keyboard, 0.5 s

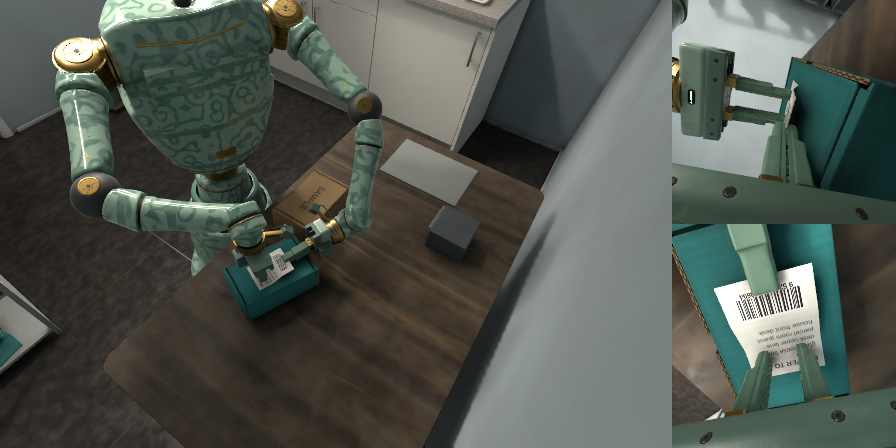R -155 856 509, 4 100 1, 53 -1 -85, 27. L -89 851 549, -83 13 -53, 12 99 6, 0. Base. Camera 945, 3 79 61, 100 -4 0

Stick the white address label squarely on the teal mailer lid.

R> f1 x1 L> d1 w1 z15
